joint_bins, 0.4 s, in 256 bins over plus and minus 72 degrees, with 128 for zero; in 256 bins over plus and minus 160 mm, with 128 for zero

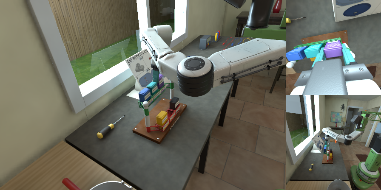R joints -59 77 80 94 -73 -95 -39, 839 103 213, 13 2 -99, 14 -99 0, 53. Torso joints 460. Base. Camera 342 707 622, 61 -58 -54, -73 -67 -10

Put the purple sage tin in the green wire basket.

128 126 129 128 130 129 128 118 128 128 128 128
